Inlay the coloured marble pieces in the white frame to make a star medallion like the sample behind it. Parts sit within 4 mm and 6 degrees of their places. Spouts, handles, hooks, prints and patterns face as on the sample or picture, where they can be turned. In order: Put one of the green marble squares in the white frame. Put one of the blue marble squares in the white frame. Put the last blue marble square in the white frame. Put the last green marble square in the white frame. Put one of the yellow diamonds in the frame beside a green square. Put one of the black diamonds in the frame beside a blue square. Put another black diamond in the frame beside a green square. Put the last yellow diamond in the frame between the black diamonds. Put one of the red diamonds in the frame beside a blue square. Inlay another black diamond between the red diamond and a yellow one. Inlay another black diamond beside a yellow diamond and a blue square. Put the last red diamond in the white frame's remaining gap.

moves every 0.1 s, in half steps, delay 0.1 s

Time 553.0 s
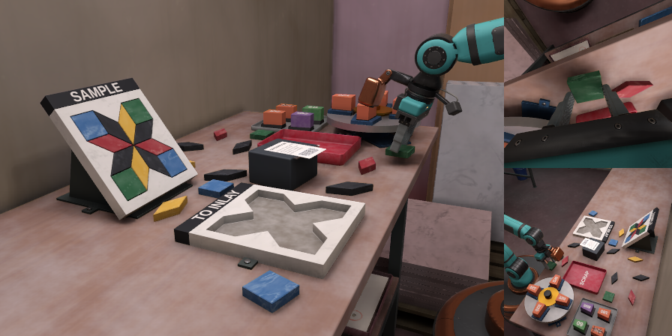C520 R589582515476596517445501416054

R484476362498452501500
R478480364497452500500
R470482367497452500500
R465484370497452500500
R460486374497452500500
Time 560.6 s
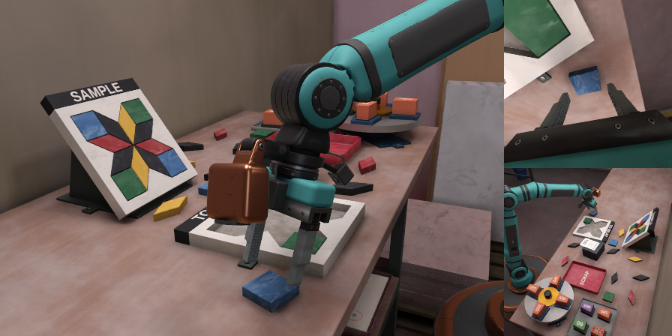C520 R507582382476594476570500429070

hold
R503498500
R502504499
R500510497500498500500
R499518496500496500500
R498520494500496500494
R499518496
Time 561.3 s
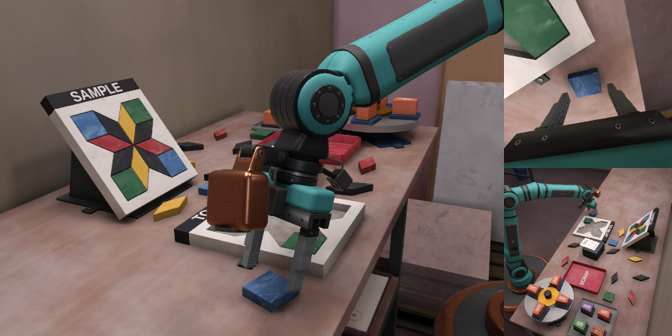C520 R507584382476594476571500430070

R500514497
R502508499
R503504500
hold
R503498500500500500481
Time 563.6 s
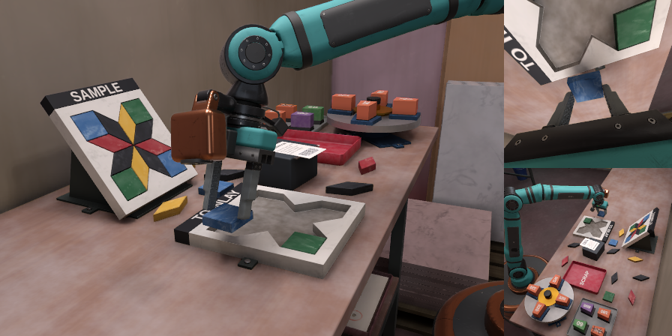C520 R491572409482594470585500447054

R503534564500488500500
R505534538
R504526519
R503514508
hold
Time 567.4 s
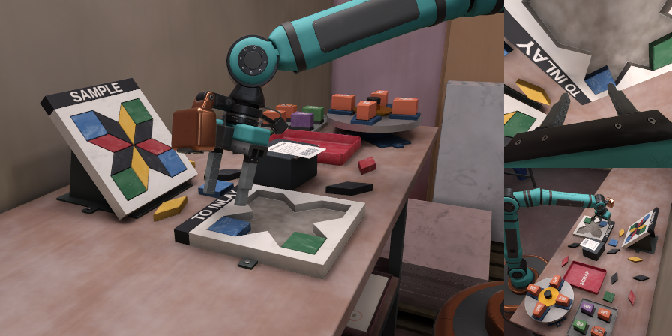C520 R488576434475594477567500426070

R493486556500548500500
R492490555500548500500
R493490553500548500500
R493492553501548502500
R493494556501548502500
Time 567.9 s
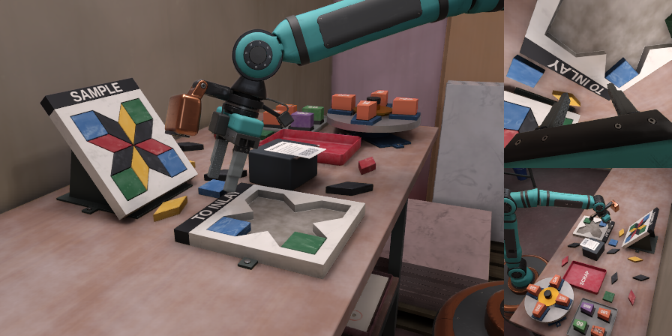C520 R486574444469594485541499409070

R492496555501546502500
R492498555501546502500
R493498553502548499500
R495500555502548499500
R493502556500548500500
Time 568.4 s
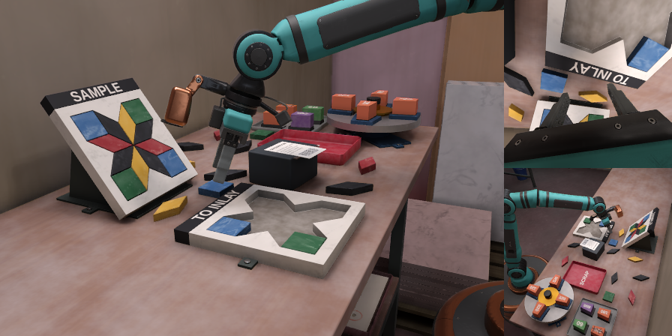C520 R484574456466594497507500400070

R493506556501548502500
R493508556501548502500
R493512553503546500500
R494516551502542499500
R494520543500538500500
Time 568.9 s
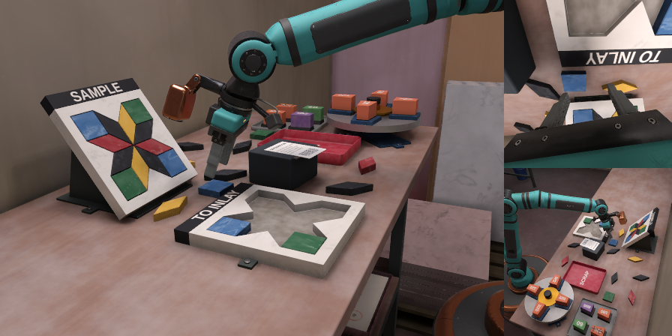C520 R482576467467594509472500404070

R497524534500532500500
R499524523501522502500
R502522513501514502500
R502514506
hold
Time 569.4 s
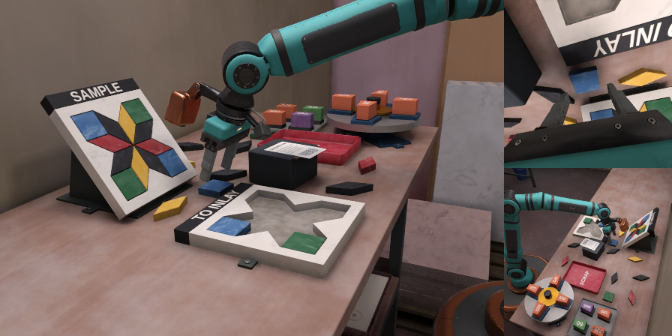C520 R481581474470594516452500412070

hold
hold
hold
R501502502
R498510501
R495518503
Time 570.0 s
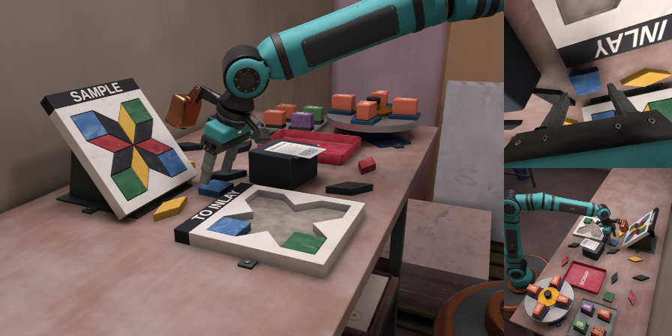C520 R480583475470594517451500413070

R495522503500500500493
R498518504
R500514503
R501508502
hold
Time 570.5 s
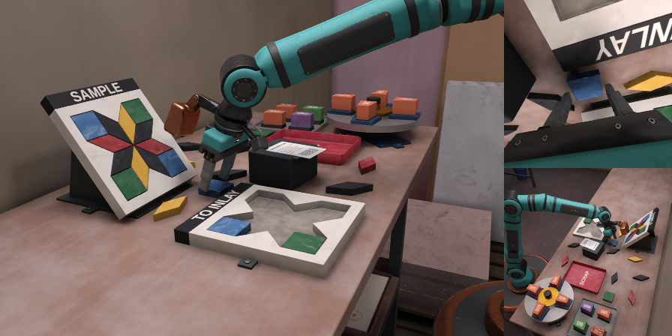C520 R479587475470594517451500413063

R503500500
hold
R502498499500500500482
hold
hold
hold
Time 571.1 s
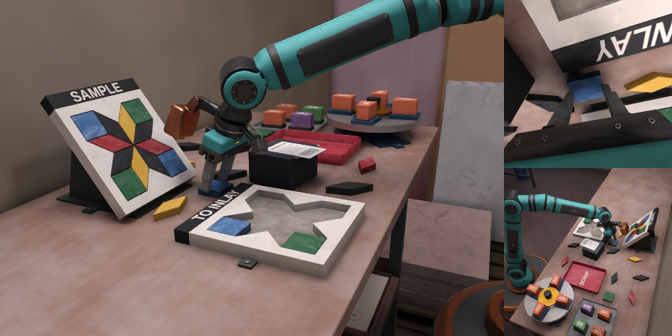C520 R479587475470594517451500413054

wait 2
R503484500
R504468499
R504442499
R508420497
R511394495
R518376490
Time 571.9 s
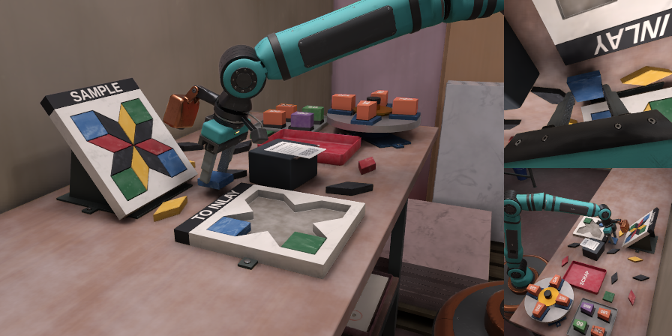C520 R480580475470594517451500413054

R527368483
R539368475
R555380464500498500500
R572398452
R591430438
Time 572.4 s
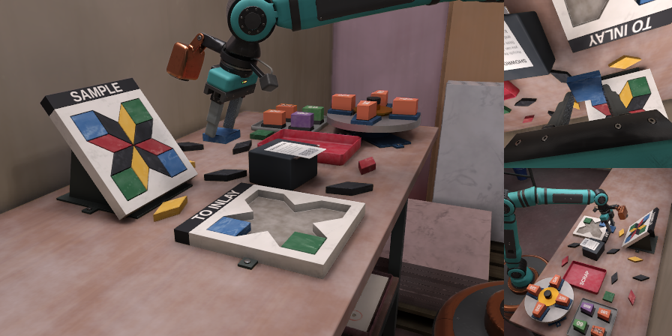C520 R485555471470594517451500413054

R604462429500498500500
R610500427
R610528427500496500500
R604550429
R601564432
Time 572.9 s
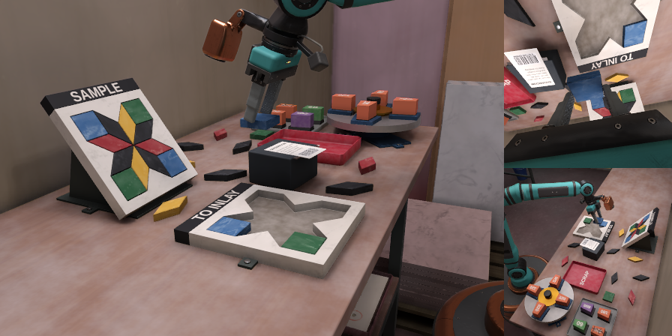C520 R506548458469594517452500412054

R597576437499498498500
R592582440
R583586447
R572586452500498500500
R557580463
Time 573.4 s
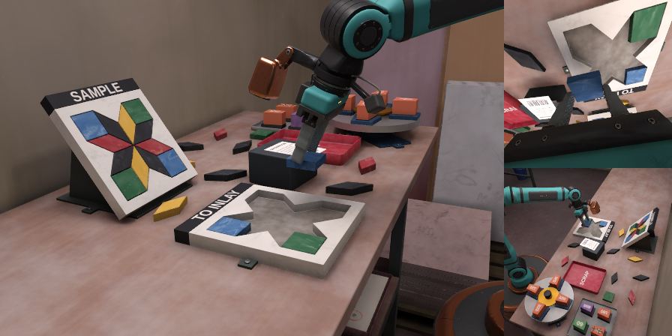C520 R526564444469594516454500411054

R545570471
R529552482
R518536490
R508518497
hold
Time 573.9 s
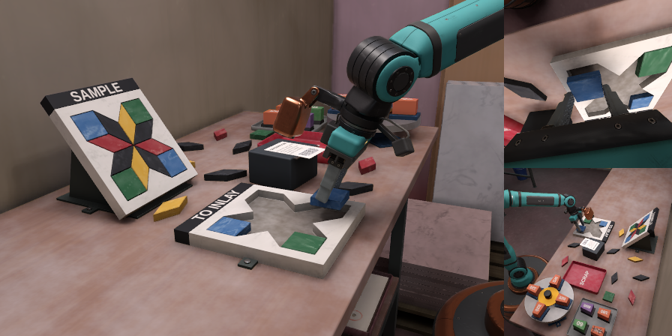C520 R534579439469594516454500411054

hold
R502496499
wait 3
R503498500
R503502500
R502504499
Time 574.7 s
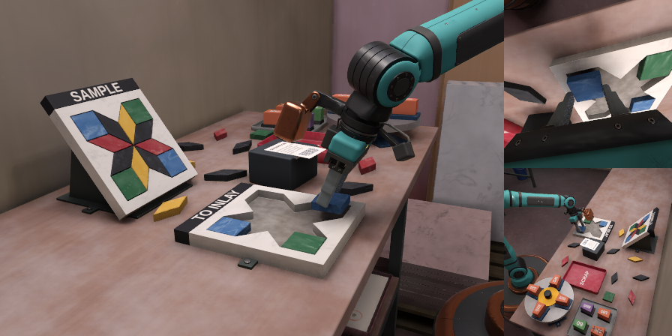C520 R534580438469594516454500411054

R502506499
R503506498
R504506499
R504506499
R503506500
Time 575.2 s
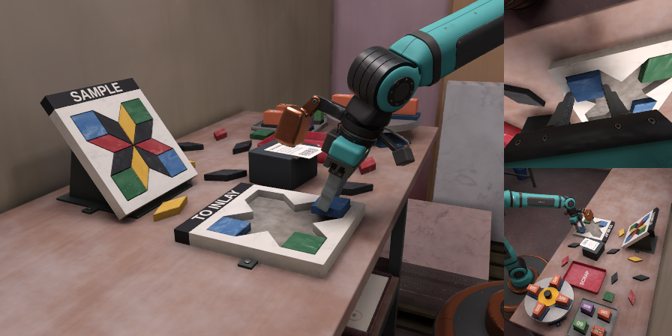C520 R534582438469594516454500411054

R504506502
R506506501
R506504501
hold
hold
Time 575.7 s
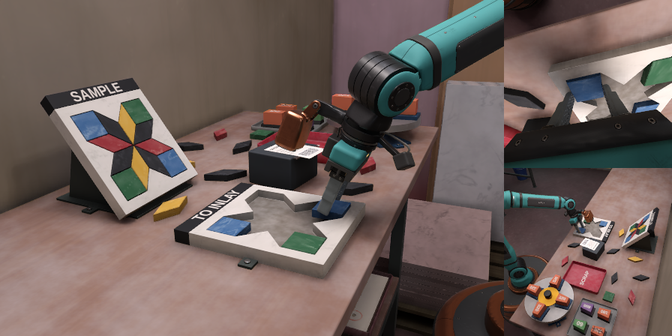C520 R535584438469594516454500411054

hold
R503498500500500500510
R503498500500500500508
hold
hold
hold
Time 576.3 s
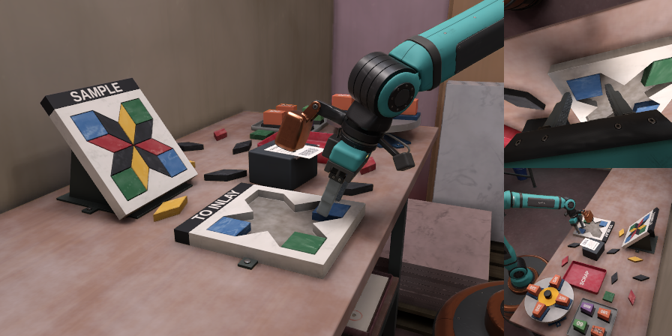C520 R535584438469594516454500411062

R502496499
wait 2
R502486503
R502474506500500500508
R499454520
R496440539
R488430570
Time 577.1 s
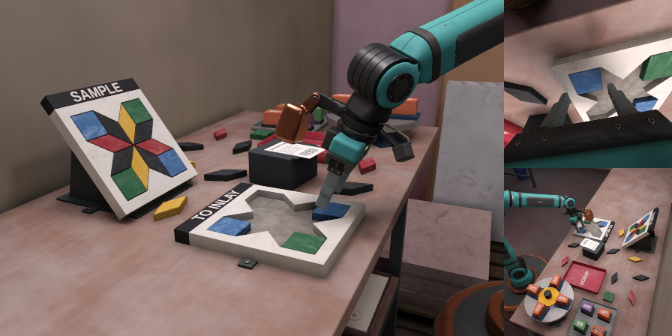C520 R535580440469594516454500411070

R483430595
R478438615
R478446625
R477456631
R477464634
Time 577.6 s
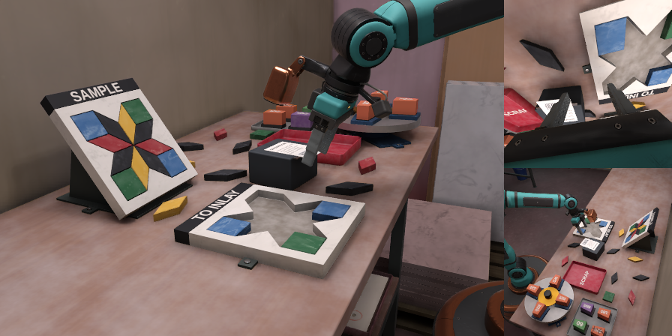C520 R530567461470594515454500411070

R478472635
R476476637
R476480637
R474484638
R476488639501502502500
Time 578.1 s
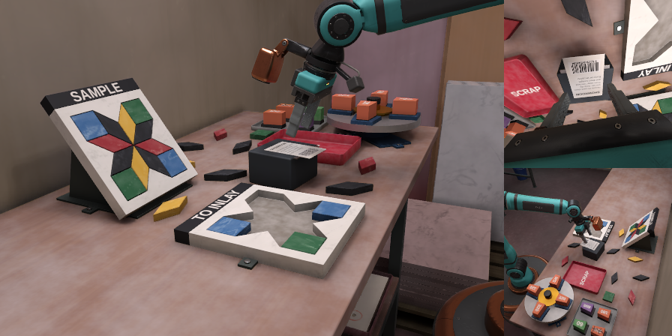C520 R524561490469594515454500411070

R476492639
R477494638
R474498638
R474500638
R474506638
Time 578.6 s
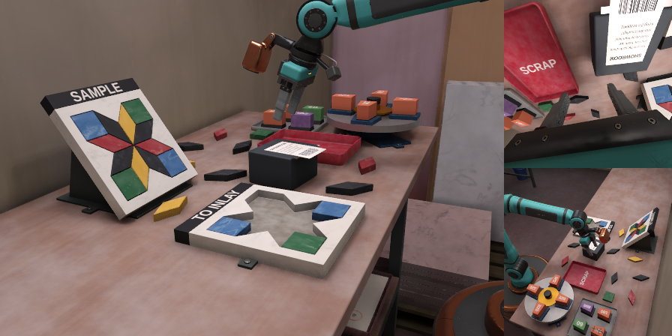C520 R519560519469594515454499411070

R474508638
R476512637
R476516637
R478522635
R477530634
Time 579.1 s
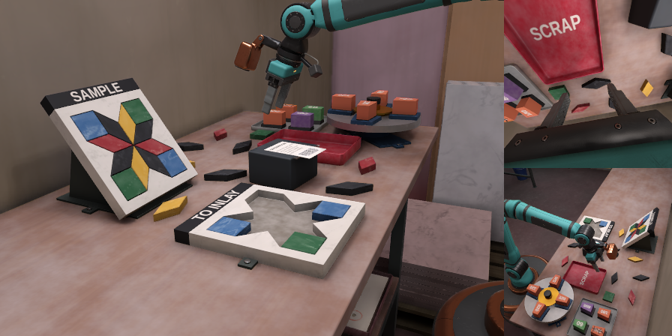C520 R513563548469594515454499411070

R477536631
R478546623503502500500
R480554611
R485558586
R490560563
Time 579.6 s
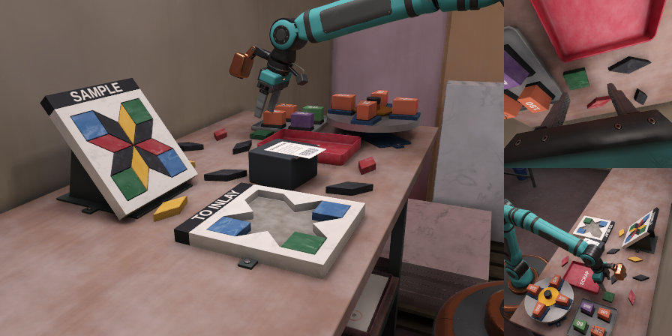C520 R507572574469594516453500412070

R495550535
R500536517
R501520504
hold
hold
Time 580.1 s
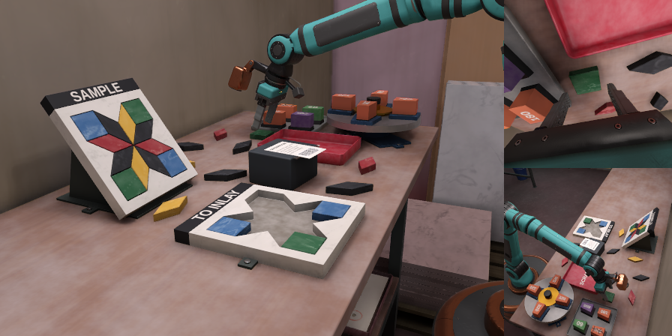C520 R506582580469594517453500412070

hold
R500504500
R498510501
R495518503
R495520503500500500494
R497520502
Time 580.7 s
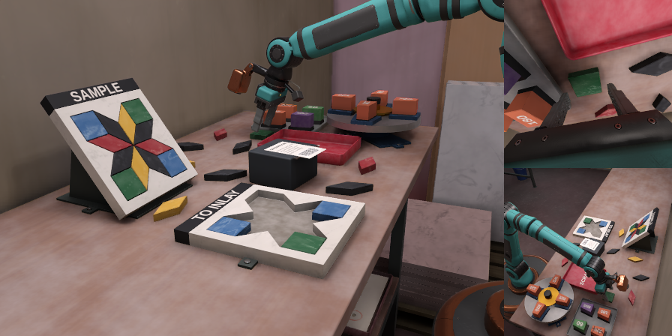C520 R505584581469594517453500412070

R500516500
R502510499
R502504499
hold
hold
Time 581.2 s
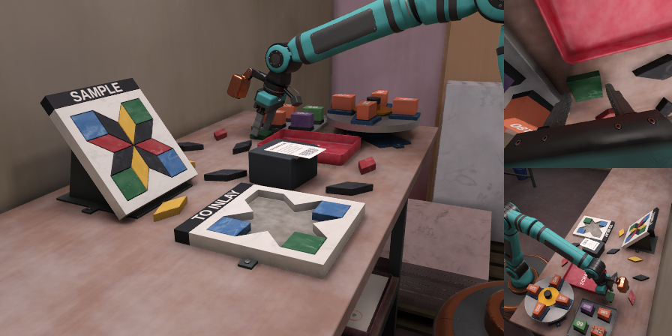C520 R505587581469594517453500412064

R502498499500500500481
hold
hold
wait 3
R502486499
R500470497
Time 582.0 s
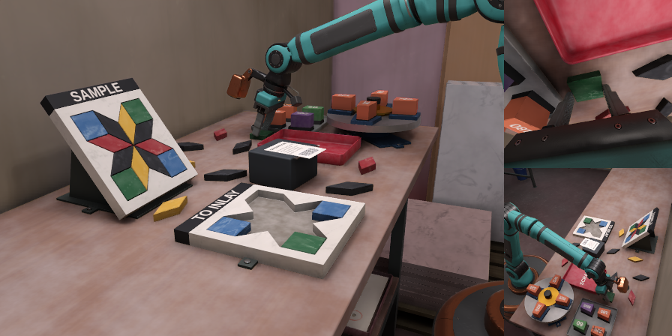C520 R505587581469594517453500412054

R498444487
R494424475
R488408448
R482404425
R474412401
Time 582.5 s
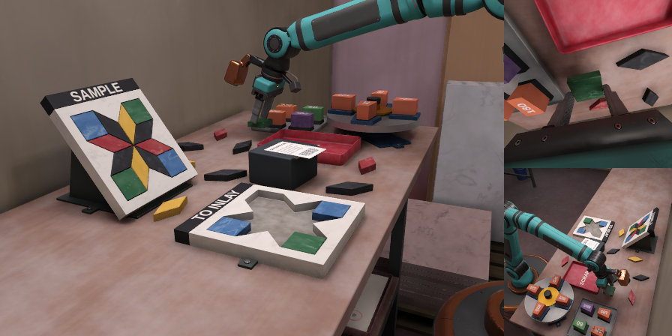C520 R503575575469594517453501412054

R473424385
R473438375498498501500
R477448370
R480458367
R482466363
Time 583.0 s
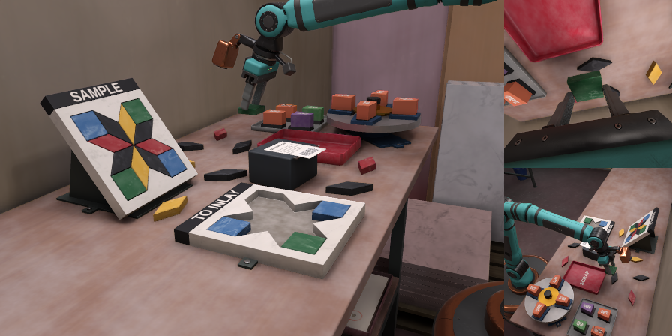C520 R498561551469594517454500411054

R486474361
R490478360500498500500
R496484359
R499492359
R503498358
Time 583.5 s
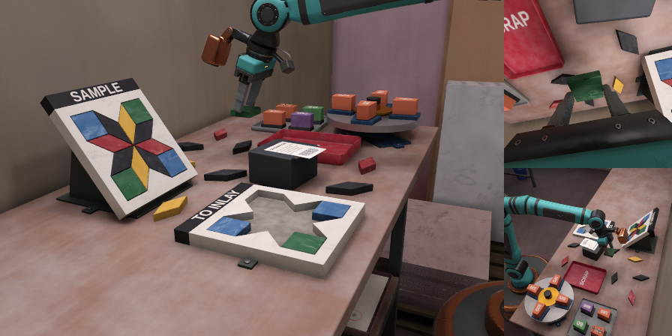C520 R495556521469594517454501411054

R506502359
R511506358
R516510359
R520516361
R523526362
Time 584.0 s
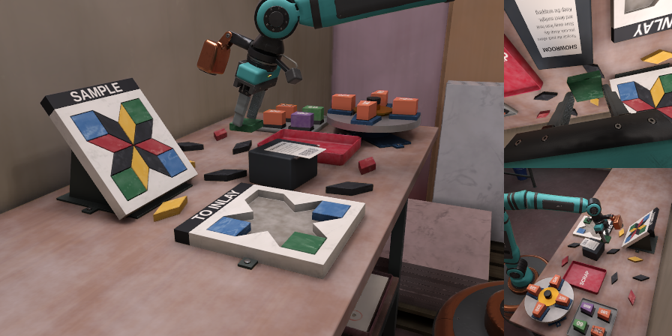C520 R497558491469594517454501411054

R525534365500498500500
R530540369
R532550378
R531560391497498500500
R525566414
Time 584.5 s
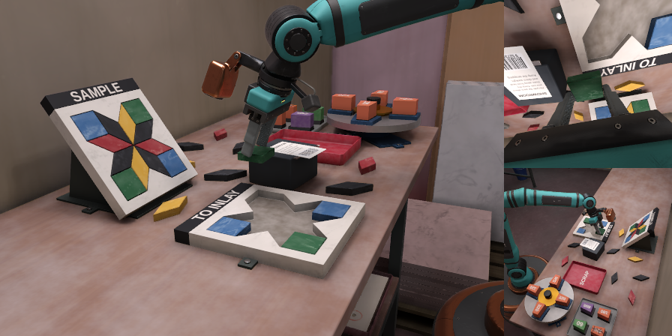C520 R502567464469593517455501411054

R519564440
R513554466
R509538484
R504520495
hold
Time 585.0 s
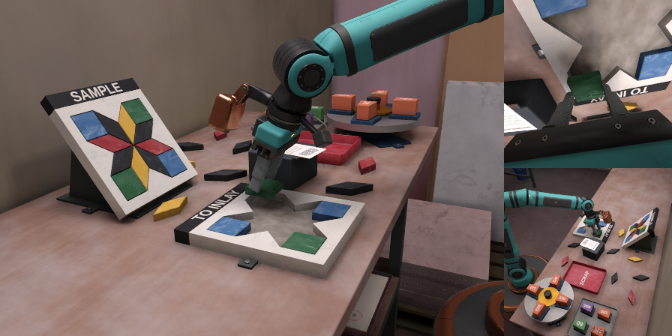C520 R505579453469594516455500410054

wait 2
R503498500
R503500500
R503504500
R503506500
R503506500
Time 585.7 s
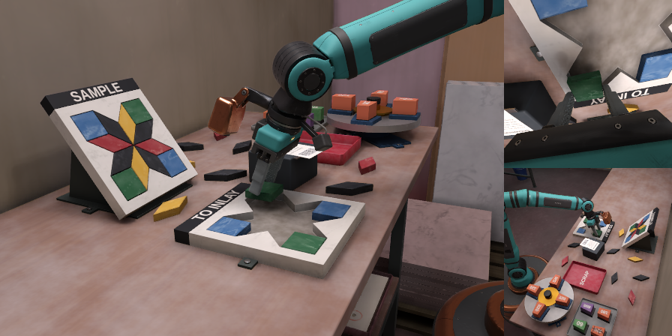C520 R505580453469594516455500410054

R503506500
R503506500
R503506500
R503506500
R501504502
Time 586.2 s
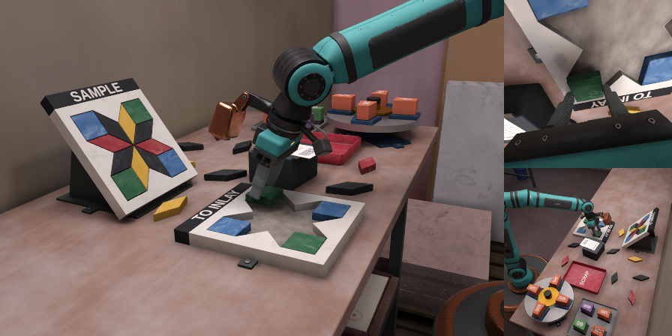C520 R505583453469594516456500410054

R501504502
R501502502
hold
hold
hold
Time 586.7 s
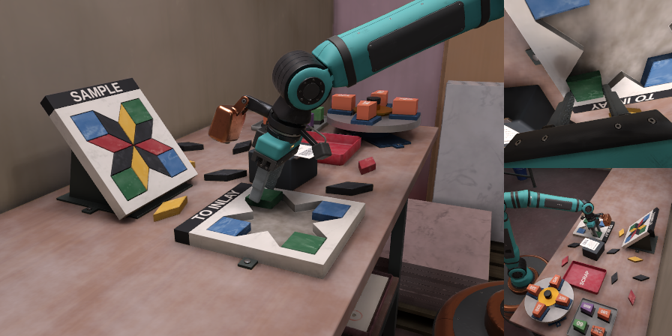C520 R505584454469594516455500410054

R503498500500500500510
R503498500500500500508
hold
hold
R502496499
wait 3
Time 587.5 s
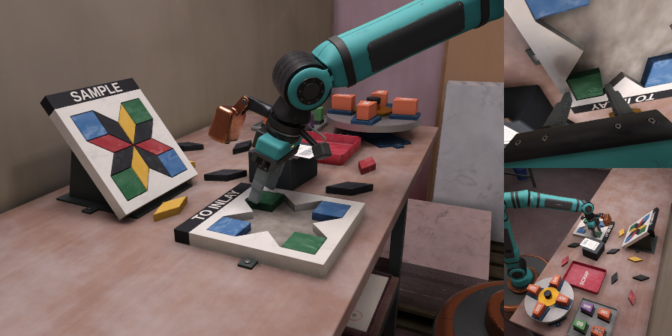C520 R505584454469594516455500410062

R503484500
R502470503500500500492
R501442512
R496422525499502498500
R488408552497504495500
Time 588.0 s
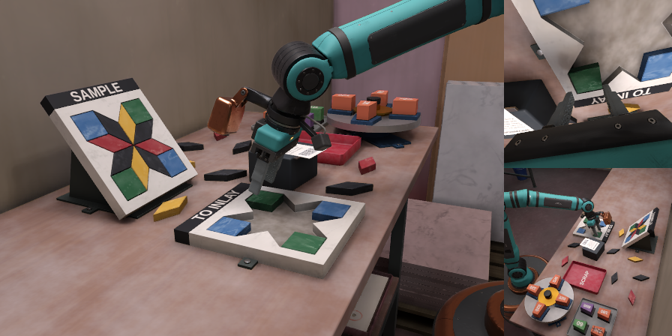C520 R505578455469594516456500410054

R479408578496506491500
R467424603495508489500
R457444616494510487500
R444468622494510487500
R435486624492510486500
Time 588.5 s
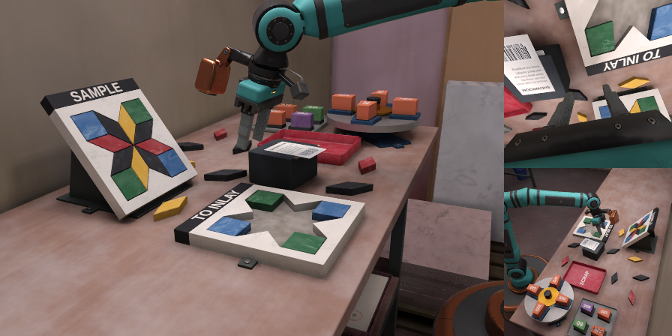C520 R498563473477596513451500413054

R427500619492510486500
R422510616491510487500
R415520609491510487500
R409530600491510487500
R403538592491510487500
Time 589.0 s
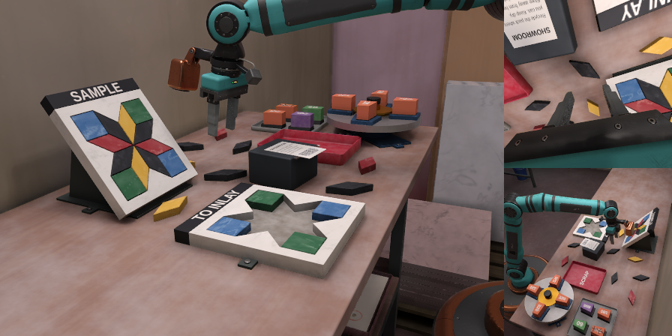C520 R481564497488599508445500417054

R400544584492510489500
R400548577493510490500
R404552565493508490500
R416554551494506492500
R436552538495506493500
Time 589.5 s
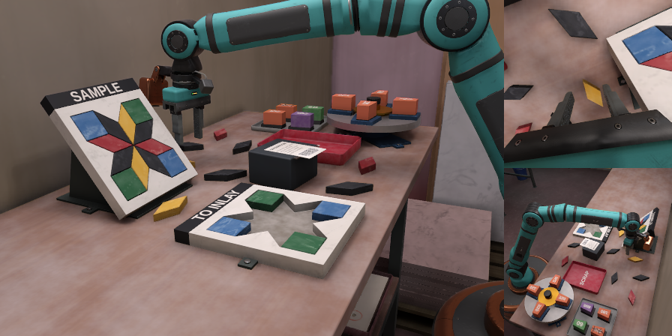C520 R460574514497600502439500421054

R460542523
R478530513499502498500
R491516504
R498508501
hold
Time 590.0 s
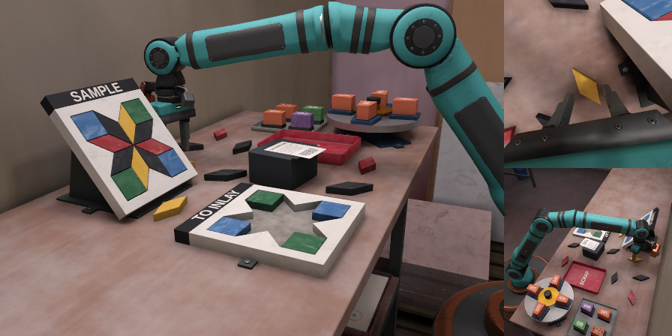C520 R452583518500600500438500422054

hold
hold
R502502499
R502510499
R502518499
R503520500500502500493
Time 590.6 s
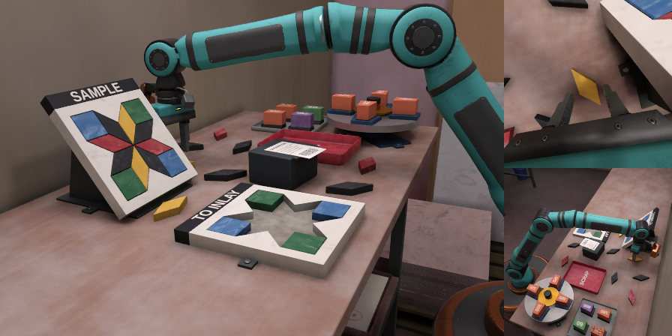C520 R452584518500600500438500422054

R503518500
R503514500
R502508499
R502504499
hold
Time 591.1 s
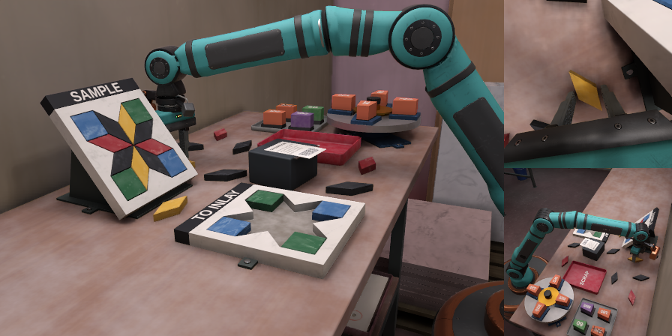C520 R452588518500600500437500422047

R503498500498498501481
hold
hold
R503496500500500500500
hold
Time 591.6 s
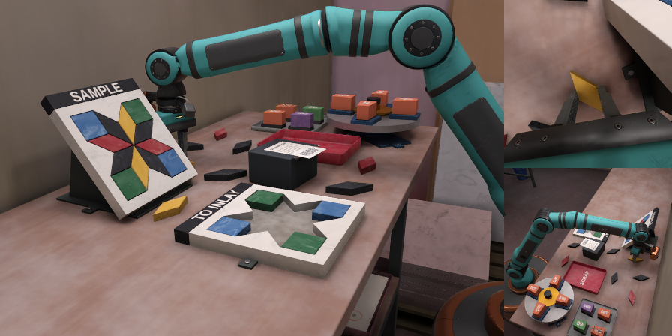C520 R452588518500600500438500422038

hold
R510488503500502500500
R520478503
R540464494500506500500
R558452474500510500500
R574448446500516500500
R583444420500520500500
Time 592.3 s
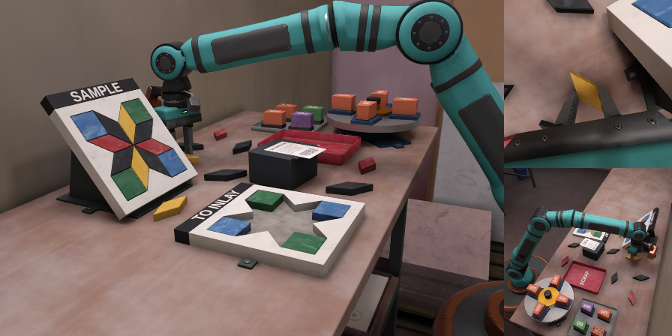C520 R457584517500600500435500424038

R584452400500522500500
R583458388500524500500
R581466382500524500500
R579470379500524500500
R576474378500524500500
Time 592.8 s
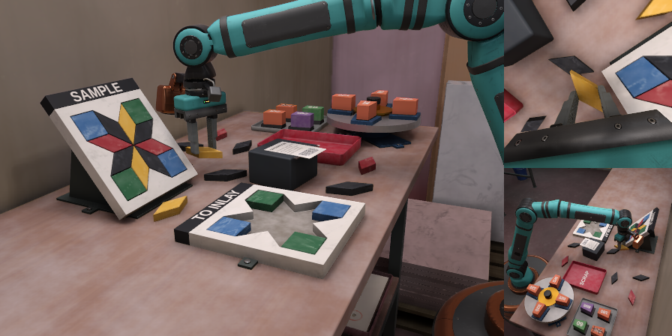C520 R474575497500600500424500435038

R574478375500524500500
R571482375497524500500
R571486372497524500500
R570492373497524500500
R569500371500524500500
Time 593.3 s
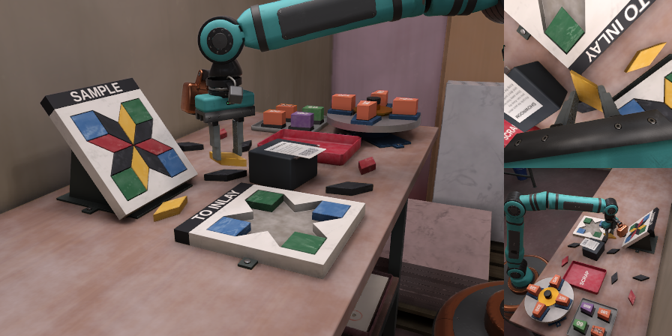C520 R489571471500600500414500450038

R566510375500524500500
R561518381500522500500
R550530401499518498500
R538538425499514498500
R524540454
